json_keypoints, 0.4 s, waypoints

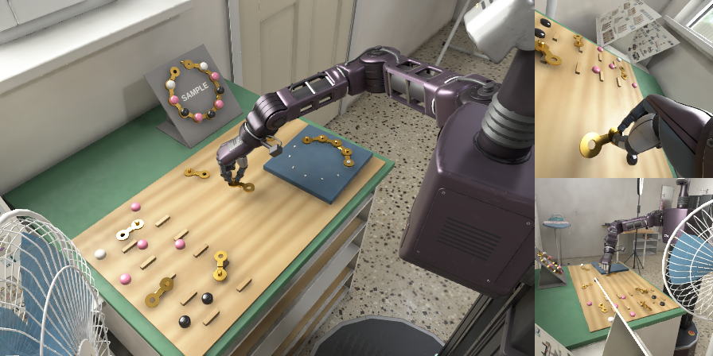R 536 -79 64, 1 0 -100, 75 66 1, 0, tips 13 30 104, 13 47 105, 6 38 53, -8 34 48, -18 34 43. Base. Camera 104 498 793, 35 -61 -71, -87 -50 0
{"arm": {"points": [535.3, -79.0, 183.8, 528.4, -85.4, 63.7, 543.6, -72.0, 63.9], "thumb": [12.8, 29.8, 103.8], "index": [13.5, 47.4, 104.9], "middle": [5.8, 37.9, 53.2], "ring": [-8.0, 34.5, 47.9], "little": [-18.0, 34.0, 43.5]}, "base": [0.0, 0.0, 0.000]}

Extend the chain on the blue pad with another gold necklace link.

{"arm": {"points": [519.5, -141.3, 183.8, 514.6, -149.5, 63.8, 524.9, -132.1, 63.9], "thumb": [13.8, 38.7, 100.9], "index": [15.3, 38.3, 100.8], "middle": [5.7, 37.9, 53.1], "ring": [-9.1, 35.5, 46.9], "little": [-18.0, 35.0, 42.5]}, "base": [0.0, 0.1, 0.000]}
